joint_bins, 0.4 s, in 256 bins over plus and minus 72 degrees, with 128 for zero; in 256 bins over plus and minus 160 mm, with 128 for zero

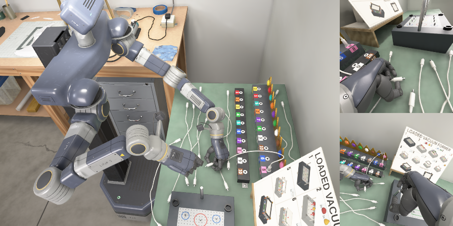R joints 91 86 -69 110 87 -72 34, 442 -350 259, 5 26 -97, 99 -17 1, 16, tips 17 25 106, 17 70 108, 6 43 74, -10 41 66, -21 39 59. L joints -13 56 -54 38 80 -49 -12, 518 -206 -3, -38 -33 -87, -65 76 0, 7, tips 18 -30 106, 18 -62 108, 6 -44 74, -10 -40 66, -21 -39 60. Torso joints 555. Base. Camera 533 -791 1032, -18 64 -74, 98 15 -11

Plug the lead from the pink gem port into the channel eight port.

128 128 128 128 128 128 128 45 128 128 128 128 128 128 128 128 128 128 128 128 128 128 128 128 128 128 127 128 128 127 0 128 124 128 129 132 128 128 128 128 128 128 128 128 128 128 128 128 128 128
